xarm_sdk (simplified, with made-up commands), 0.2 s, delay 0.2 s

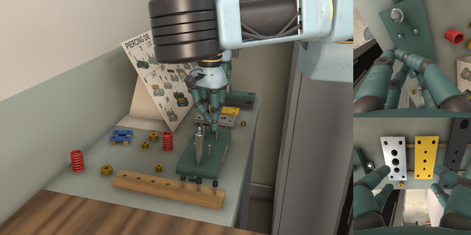R 344 -172 936, 0 0 -100, 1 -100 0, 69, tips 19 -43 131, 19 43 131, -19 43 131, -19 -43 131. L 325 92 937, 0 0 -100, 94 -33 0, 0, tips 19 -20 123, 19 -33 141, -19 -10 139, -19 10 140. Base. Camera 166 850 1273, 28 -87 -40, -95 -30 -1
right.set_servo_cartesian([343.8, -172.0, 935.7, 179.8, 0.0, 0.3])
right.set_gripper_position(528)
right.move_thumb(18.6, -42.7, 130.9)
right.move_index(18.6, 42.9, 131.2)
right.move_middle(-18.6, 42.9, 131.2)
right.move_ring(-18.6, -42.9, 131.2)
left.set_servo_cartesian([325.3, 91.8, 936.6, -180.0, -0.2, 70.7])
left.set_gripper_position(0)
left.move_thumb(18.6, -20.4, 123.3)
left.move_index(18.6, -33.4, 141.1)
left.move_middle(-18.6, -10.4, 139.3)
left.move_ring(-18.6, 10.3, 139.5)
base.move(0.0, 0.0, 0.0)

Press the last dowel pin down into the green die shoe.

right.set_servo_cartesian([343.9, -172.1, 935.6, 179.9, 0.0, 0.3])
right.set_gripper_position(530)
right.move_thumb(18.6, -42.7, 130.4)
right.move_index(18.6, 43.4, 130.8)
right.move_middle(-18.6, 43.3, 130.8)
right.move_ring(-18.6, -43.4, 130.8)
left.set_servo_cartesian([296.7, 41.8, 944.1, -180.0, -0.2, 13.5])
left.move_thumb(18.6, -28.7, 117.0)
left.move_index(18.6, -25.6, 140.0)
left.move_middle(-18.6, -10.4, 138.9)
left.move_ring(-18.6, 11.0, 139.0)
